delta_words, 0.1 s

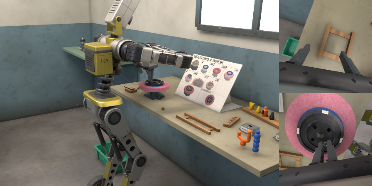R 73 499 1878, 0 100 0, -54 0 -84, 11. L 41 524 2158, 40 87 30, 60 0 -80, 82. Base. Camera 619, 0 30 95, 100 0 0

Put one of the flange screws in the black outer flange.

R near 1 ccw 24 open 10 L right 0
